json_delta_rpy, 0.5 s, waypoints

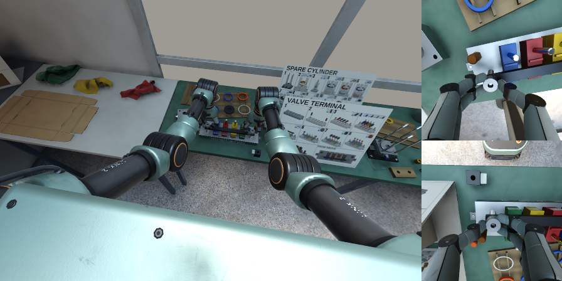R 613 -116 90, 0 0 -100, -7 100 0, 16, tips 0 -16 145, 12 17 146, -12 16 146. L 611 108 90, -1 0 -100, -26 -97 0, 16, tips 0 17 145, 12 -16 146, -12 -16 146. Base. Camera 124 11 787, 50 8 -86, 17 -99 0

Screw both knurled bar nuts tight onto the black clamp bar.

{"right": {"position": {"x": -3.1, "y": 1.3, "z": 0.4}, "rotation": {"roll": -0.1, "pitch": 0.1, "yaw": -64.7}, "grip": 0.00, "thumb": {"thumb_x": 0.0, "thumb_y": 25.1, "thumb_z": -12.0}, "index": {"index_x": 0.0, "index_y": -21.1, "index_z": -8.0}, "middle": {"middle_x": 0.0, "middle_y": -18.7, "middle_z": -7.5}}, "left": {"position": {"x": -2.8, "y": 2.1, "z": 0.4}, "rotation": {"roll": -0.3, "pitch": -0.1, "yaw": -64.6}, "grip": 0.00, "thumb": {"thumb_x": 0.0, "thumb_y": -23.7, "thumb_z": -12.0}, "index": {"index_x": 0.0, "index_y": 20.3, "index_z": -8.9}, "middle": {"middle_x": 0.0, "middle_y": 19.5, "middle_z": -8.0}}}
